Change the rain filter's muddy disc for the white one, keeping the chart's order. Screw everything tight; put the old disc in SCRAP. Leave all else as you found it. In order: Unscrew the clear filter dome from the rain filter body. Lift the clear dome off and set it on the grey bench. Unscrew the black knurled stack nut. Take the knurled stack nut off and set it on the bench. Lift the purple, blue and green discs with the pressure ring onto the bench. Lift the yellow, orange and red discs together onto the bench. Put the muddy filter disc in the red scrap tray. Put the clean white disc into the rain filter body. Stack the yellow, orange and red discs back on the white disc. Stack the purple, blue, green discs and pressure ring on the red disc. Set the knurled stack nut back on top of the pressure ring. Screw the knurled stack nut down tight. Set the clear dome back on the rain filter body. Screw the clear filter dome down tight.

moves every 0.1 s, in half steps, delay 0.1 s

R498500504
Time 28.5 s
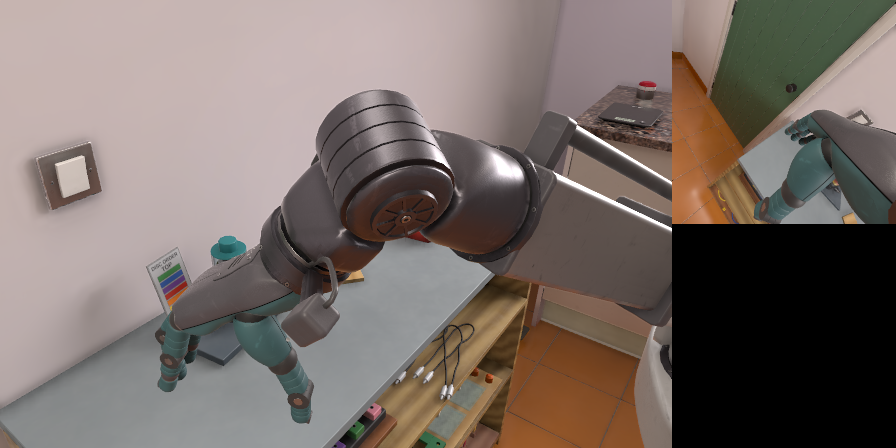C529 R478583328500600500405500531093t515490622i521603619m504605623r487605619l472601598e525545335

R498496504
R498484504e498486499
R498470504e499472497
R498458504e499458497
R499450502e499450497
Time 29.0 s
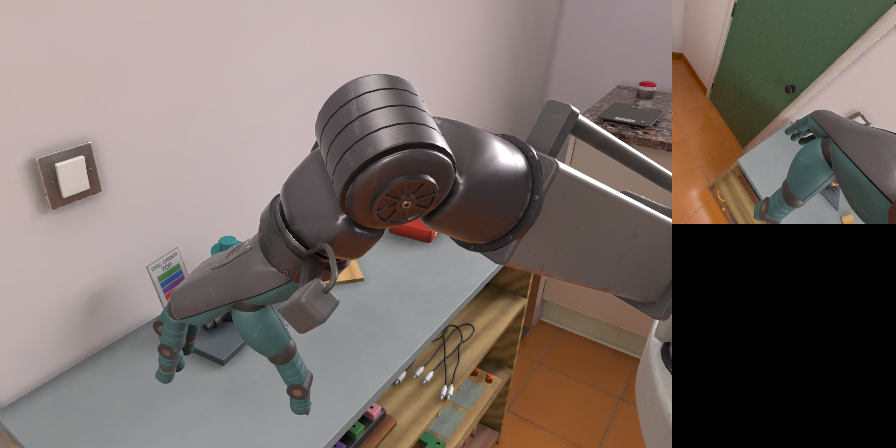C529 R478580328500600500405500531093t515490622i521603619m504605623r487605619l472601598e525542335

R499448502e499450497
R498454504e498454499
R498458504e499458497
R498456504e500456500
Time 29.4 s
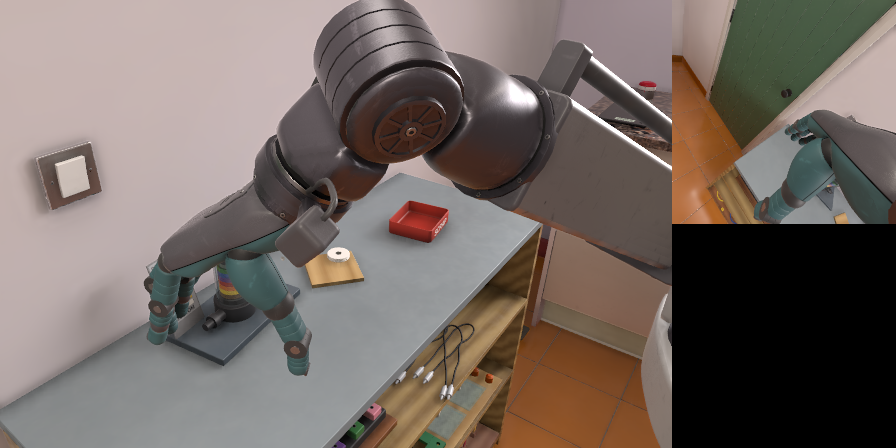C529 R478569328500600500405500531093t515490622i521603619m504605623r487605619l472601598e525532335

R498458504e499458497
R498460504e501458498
R498456504e501456498
R499456502e499456497
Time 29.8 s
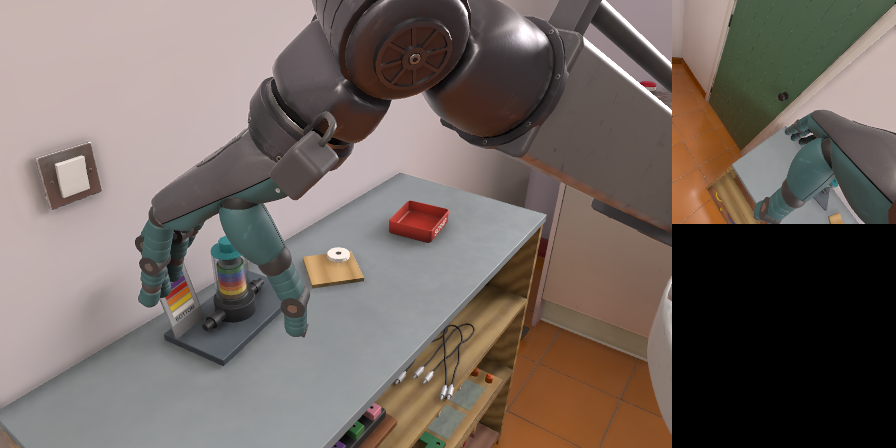C529 R478561328500600500405500531093t515490622i521603619m504605623r487605619l472601598e525523335

R499456502e499456497
R498462504e499462497
R498472504e500470500
R500488504
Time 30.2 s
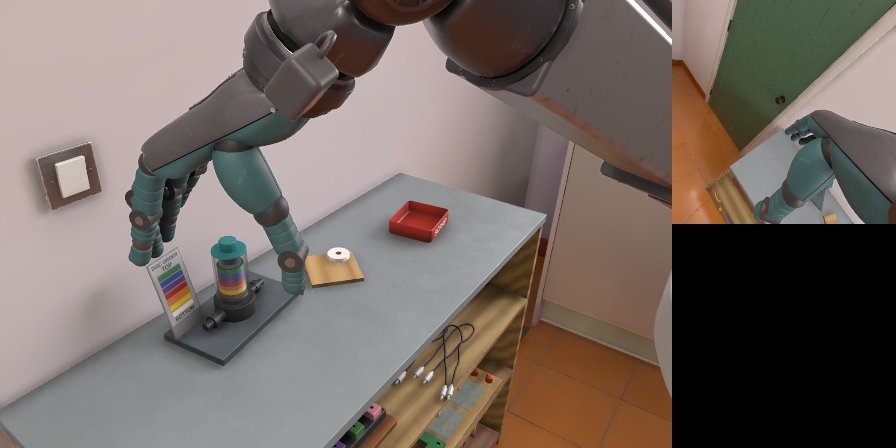C529 R478552328500600500405500531093t515490622i521603619m504605623r487605619l472601598e525514335

hold
hold
hold
hold
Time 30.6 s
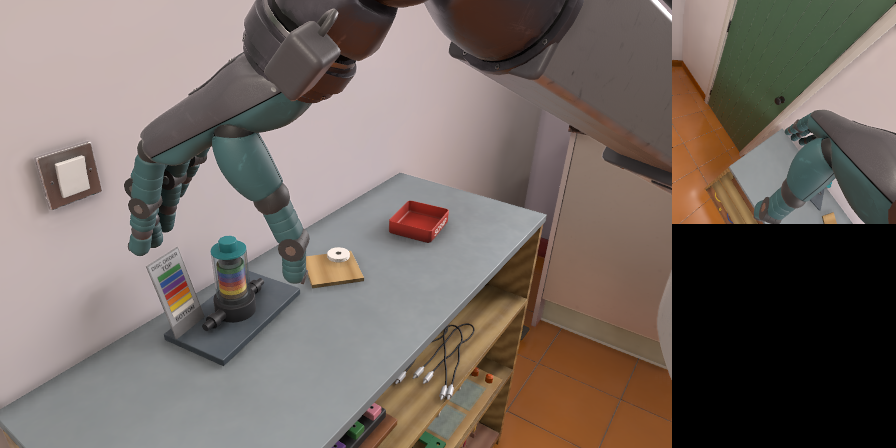C529 R478550328500600500405500531093t515490622i521603619m504605623r487605619l472601598e525513335

hold
B508504500
B521510500
B534517500
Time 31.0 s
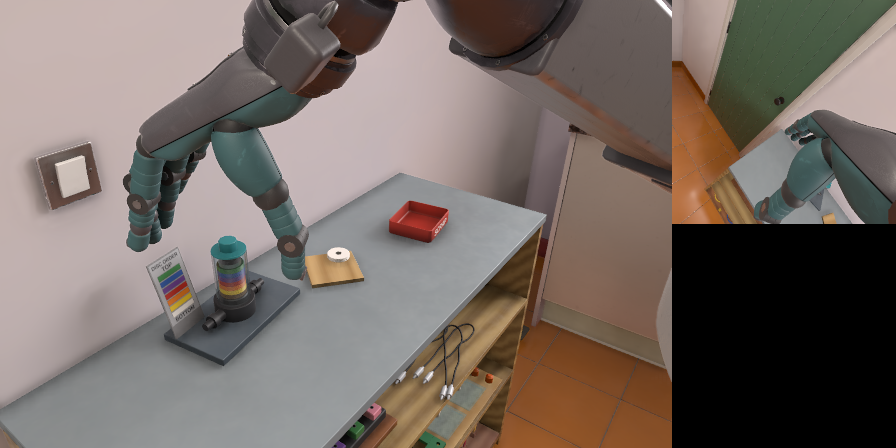C529 R477549328500600500405500531093t515490622i521603619m504605623r487605619l472601598e524513335

B540520500
B535517500
B523511500
hold
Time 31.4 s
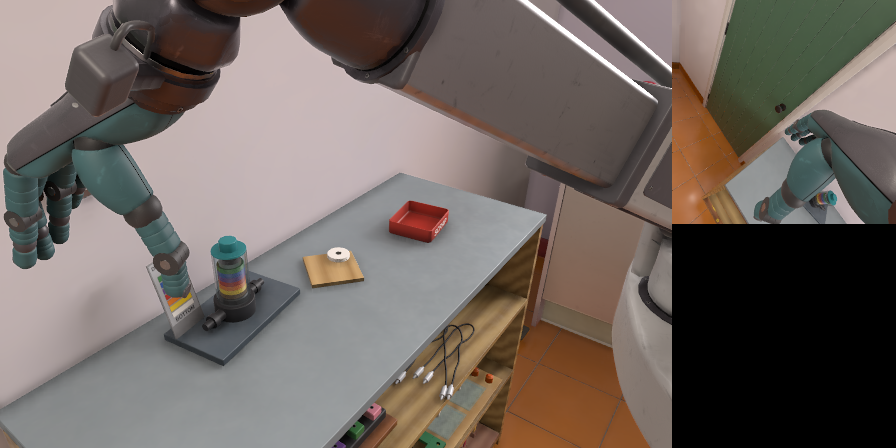C529 R458551325501600500405501531093t515490622i521603619m504605623r487605619l472601598e507513332

R511492505
hold
hold
hold
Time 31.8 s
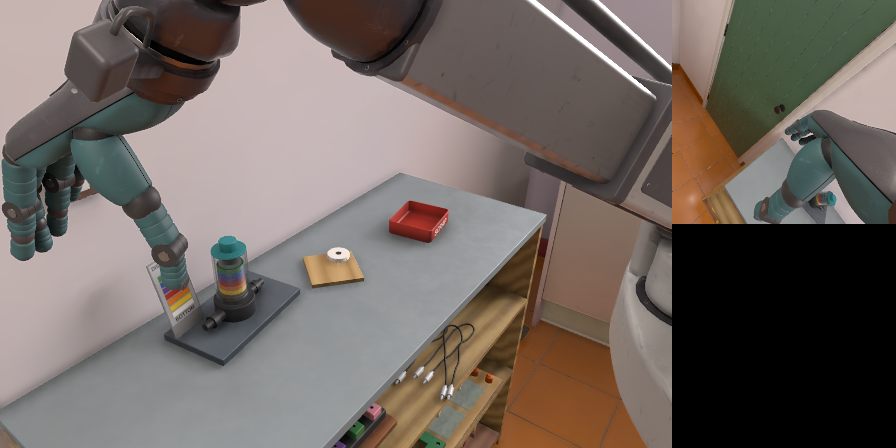C529 R459550326500600500405500531093t515490622i521603619m504605623r487605619l472601598e505512332

hold
hold
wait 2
Ri501500500r500495501l500499500
Rm501500500r500474502l501486506
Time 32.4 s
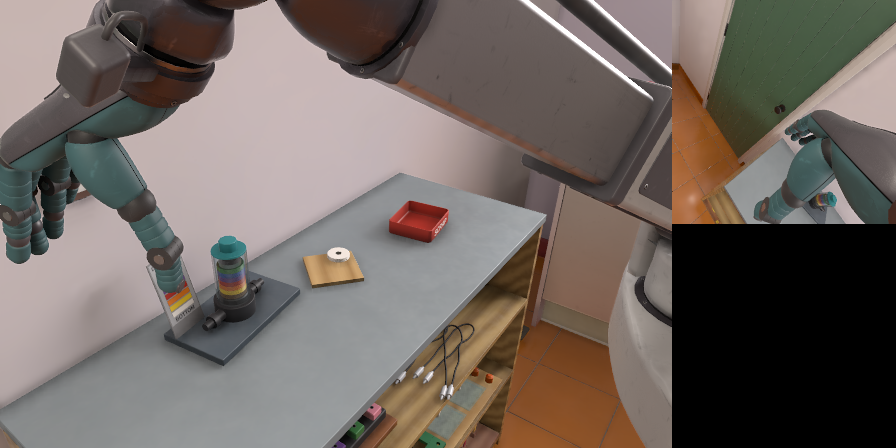C529 R459550326500600500405500531093t515490622i521603619m504605623r487605619l472601598e505512332

Ri502500500m502500500r501442488l504458504
Rm502500500r503437465l508440486
Rr504456462l508448469
Rr503482470l506472471
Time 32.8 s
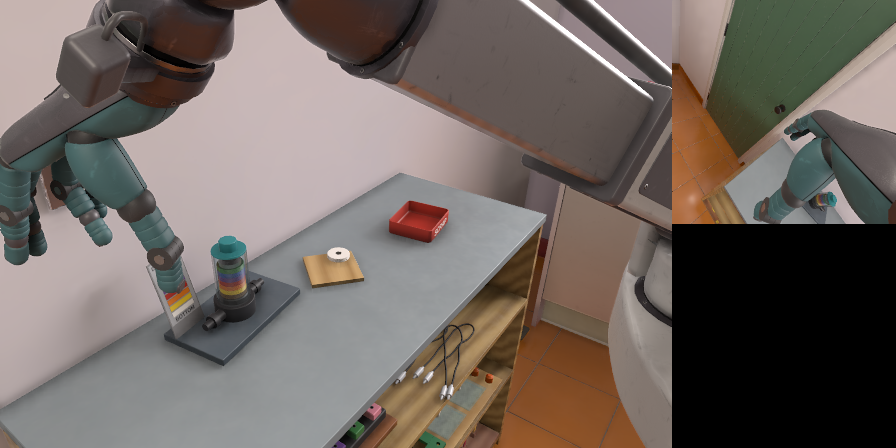C529 R459550326500600500405500531093t515490622i523603619m506605623r488549609l475561603e505512332

Rl503493484
Rl502498496
R497502510500502500500r500499498l501499497
R496508522500508500500r500500498l501499497
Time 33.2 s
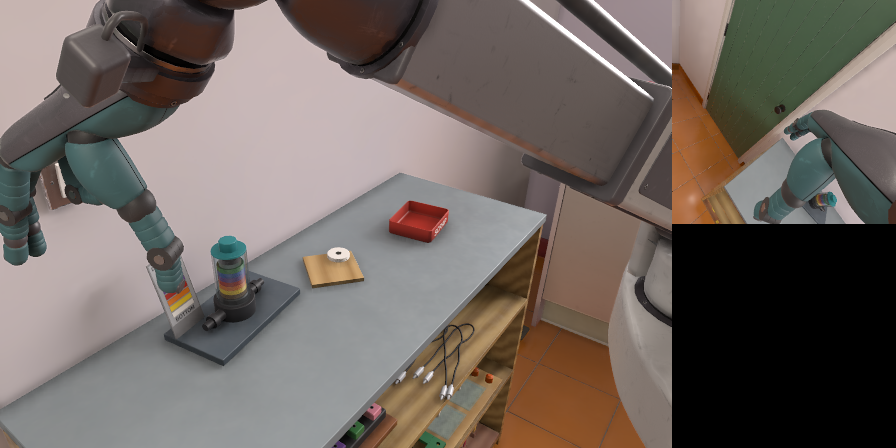C529 R459550326500600500405500531093t515490622i523603619m506605623r491532580l481533574e505512332

R495516542500514500500t500501500m500499500r500500498l501500498
R494524564500522500500l501500498
R491532582500530500500t500502500i500499500
R489540597500536500500t500501500m500499500
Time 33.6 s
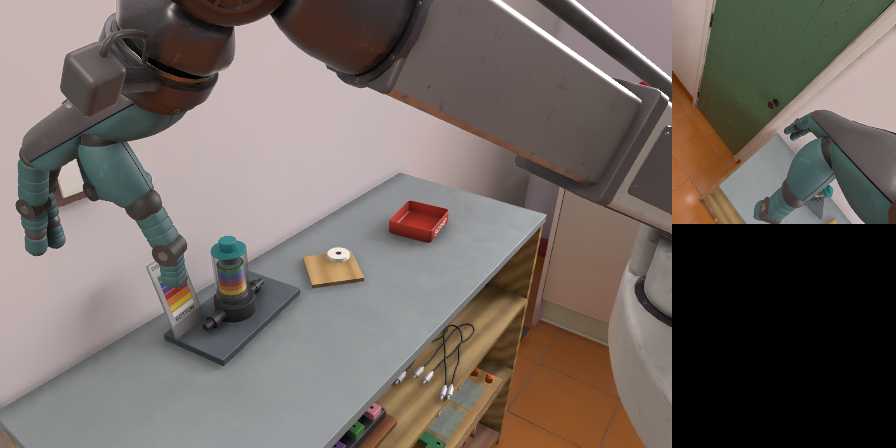C529 R458553333500600500408500540093t515491622i523603619m506604623r491532578l481532571e505515337

R490544604500538500500t500501500i501500500
R488542608500540500500t500506501i500498501m500497500r500499499l501500499
R488542608500540500500t500501500i500500501m500499500r500500499l501500500
R488542608503540499500t500502500m500499500
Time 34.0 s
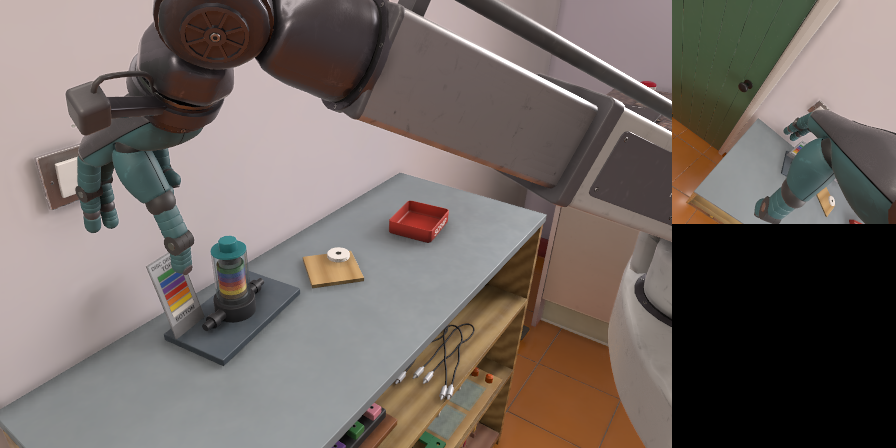C529 R456562354500600499423501563093t515493622i524603619m506603623r491531578l481532570e501523349

R490544608503540499500t500507501i500497501m500495501r500500498l501500499
R489544606500540500500t500499500i500499501m500499500r500500501l500500501
R488544608500540500500t500498500i500499501r500500501
R488542608502540501500t500496499r500500501
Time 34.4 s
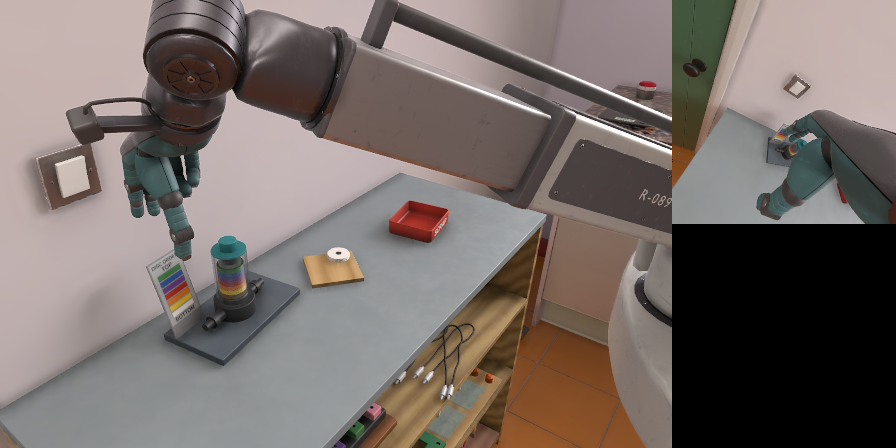C529 R454571376500600499444501583087t515498623i524600620m506600623r492531577l482532570e495531362

R489542606502540501500t500500499i500499500m500499500
R489542606501540498500t500508501i500496501m500495500r500499497l501500498
R489544606501540498500t500501500i500499500m500499500r500500499l501501500
R490544608502540501500t500507501i500498501m500497501r500500499l501500499
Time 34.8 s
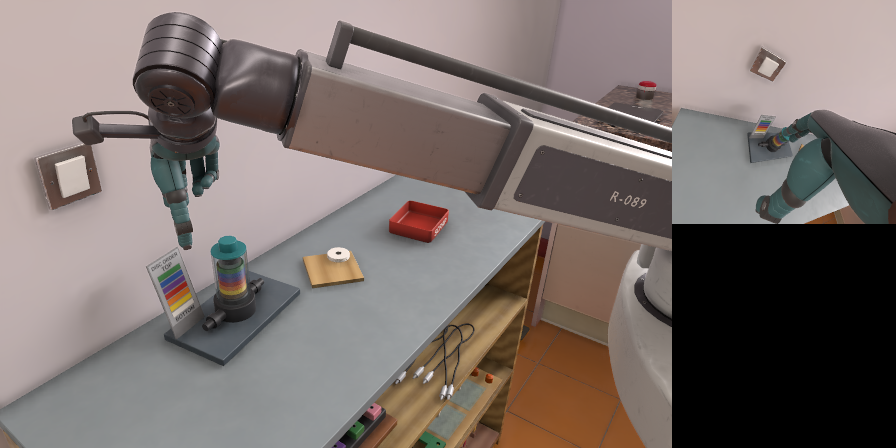C529 R452580398500600499470501596088t515496622i524599621m506599623r492531578l481532571e487539377

R490544608502540501500t500497499i500504499m500501500r500500501l500500501
R490544608500540500500i500501500l500500501
R489542606500538500500t500501500m500500499
R489542606501538498500t500508501i500497501m500496500r500499497l501500498
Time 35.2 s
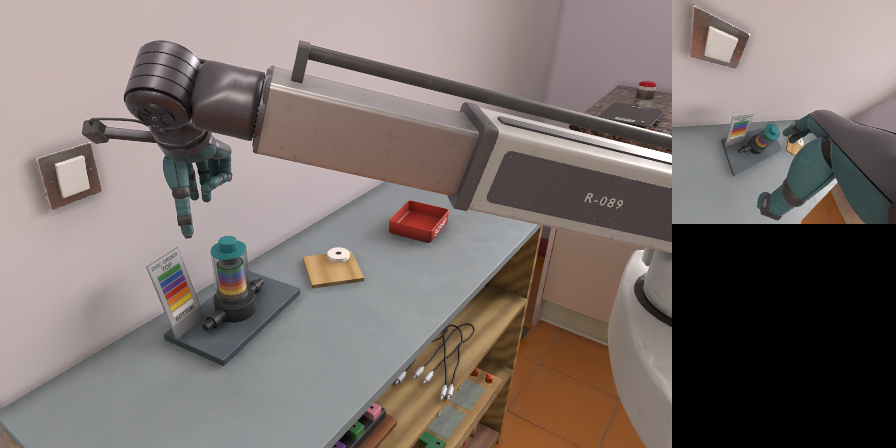C529 R450590420500600499499501600087t515498622i524600620m506599623r492531578l481532570e478546393

R489542606503540499500t499500500i500498501m500499500r499500500l501501500
R488544608502540501500t500497499
R490540599500536500500t500496499i500499500r500501501
R492536590500532500500l500500501
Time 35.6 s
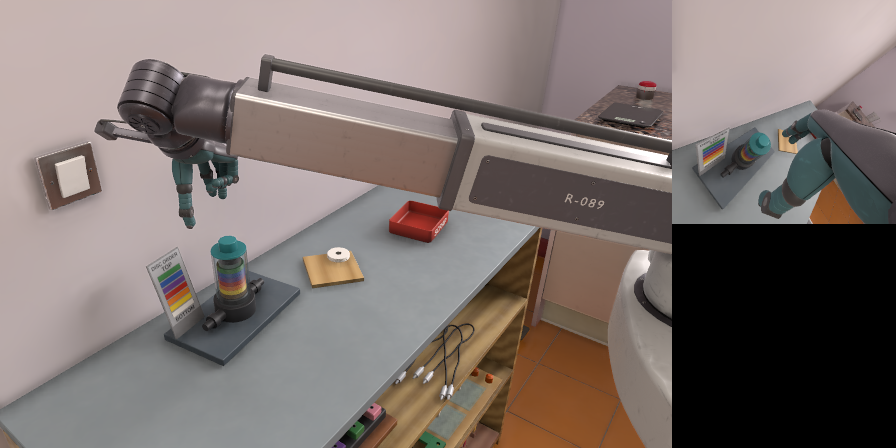C529 R448599442500600500528500596083t515499622i524597621m506597623r491531578l482532570e468554412

R494528573502528501500
R495520551502520501500
R496512531500512500500
R500504513
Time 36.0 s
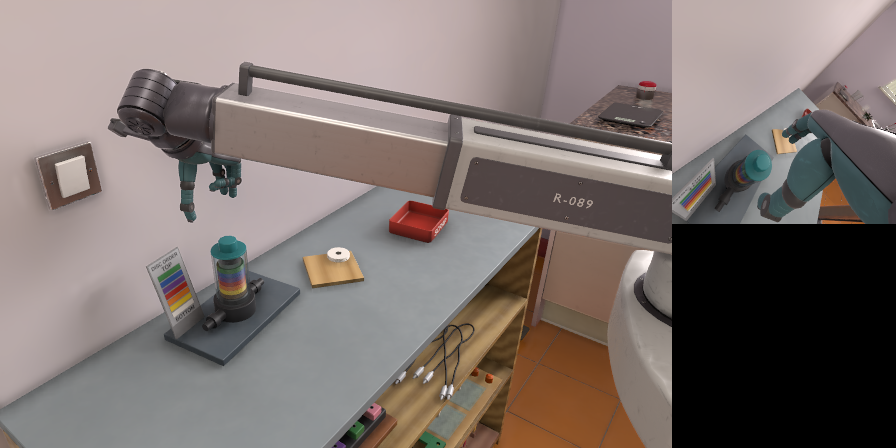C529 R446605457500600500547500588084t515498622i523597621m506597623r491532578l482532570e461559427

hold
R500500500
hold
R499500502
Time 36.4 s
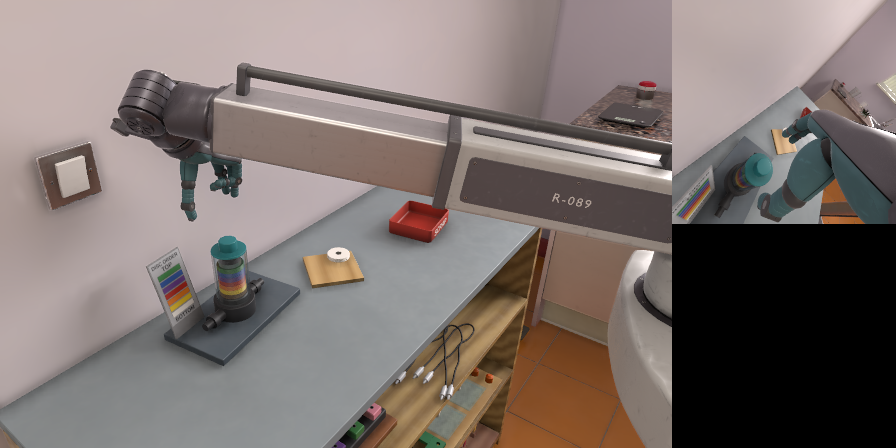C529 R446606459500600500548500587084t515498622i523597621m506597623r491532578l481532570e461560428

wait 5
R500500504
hold
hold
hold
R503512504500508500500t500501500i500499501m500499500
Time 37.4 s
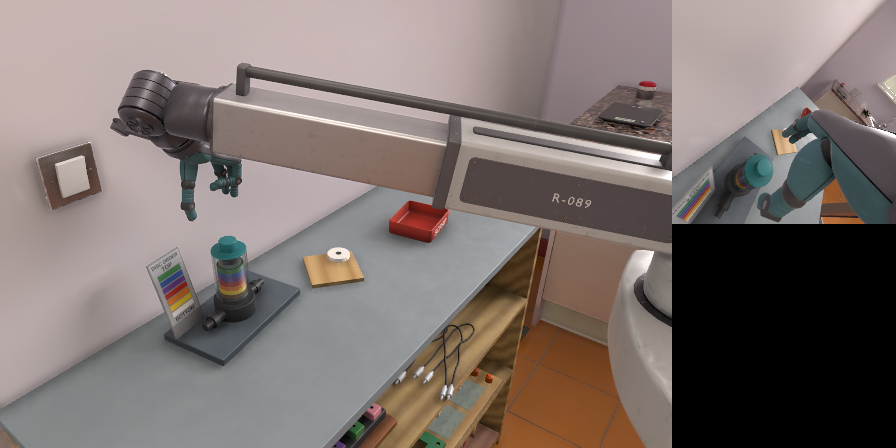C529 R446606459500600500548500588084t515498622i523597621m506597623r491532578l481532570e461560428

R508524506500518500500t500503500i500497501m500497500
R513540511501528498500
R514550513501532498500t500501500i500501500m500499500
R512560512500530500500t500502500i500499500m500498500
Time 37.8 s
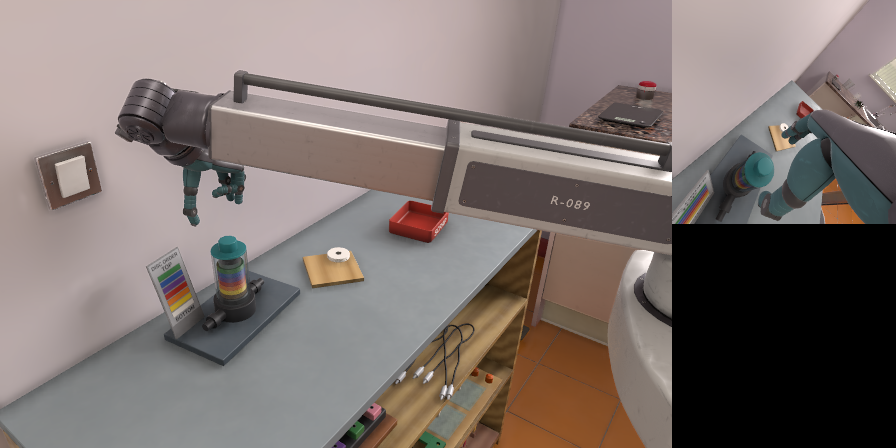C529 R448610460500600500558500582079t515500622i523594622m506595623r491532578l481532570e459564430

R511564510500524500500t500503500i500498500
R508564506500514500500t500513500i500493501m500493500r500499497l501500498
R504562502t500501500i501500500m500499500r500500499l501500500
R500550500t500497500i500501500
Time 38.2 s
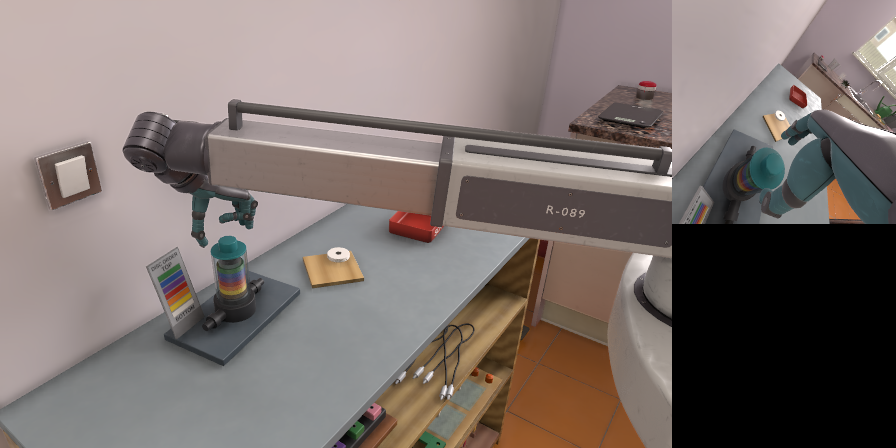C529 R450624462500600501571499570072t515505622i523592622m506592623r492532578l482532570e457575434

R499536502i500502500r500500501
R499524502t500497500
R501518503
R499512502
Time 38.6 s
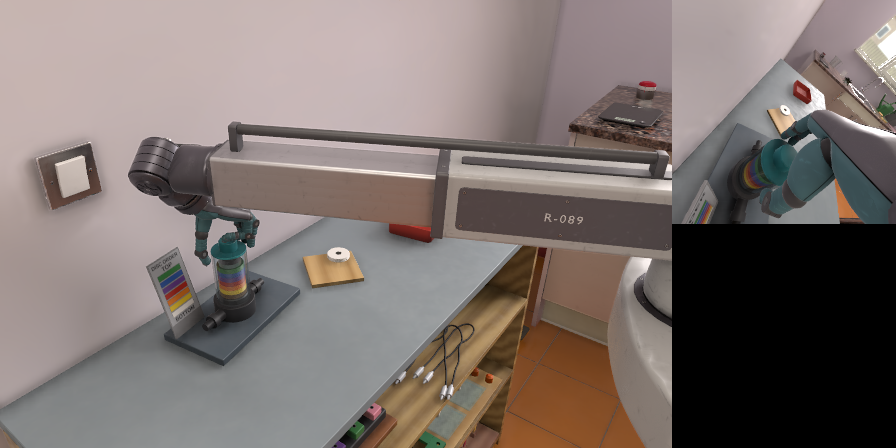C529 R450632462500600501571499570075t515503622i524593622m506593623r492532578l482532570e457583434

R499504502
hold
hold
Rt500504500i500497501m500497500
Rt500505500i500495501m500495500
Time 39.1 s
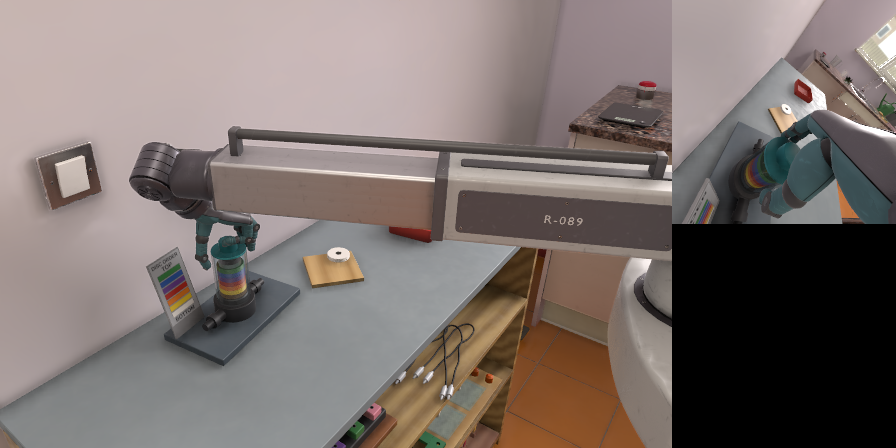C529 R450633462500600500571500570075t515502622i524592622m506593623r492531578l482532570e457584434

Rt500505500i500495501
Ri500498500m500495500
Rt500502500i500502500m500495500
Rt500502500m500495500
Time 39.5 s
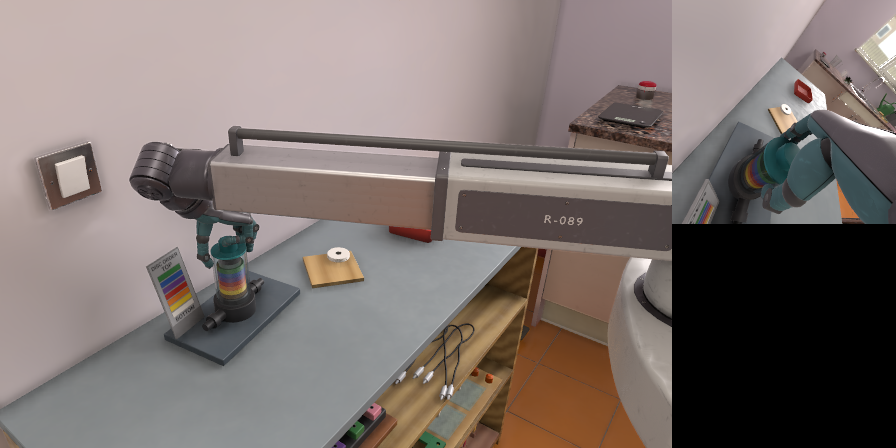C529 R450633462500600500571500570065t515508622i524589623m506587623r492531578l482532570e457584434

Rt500503500m501500500
Rt500503500
Rt500503500
hold
Rt499500500
Rt500509499i500494501m500494499r500499498l500500499
Rt501521496i499488501m499488498r500499496l501499497
Rt502529493i499484501m499483497l502499496
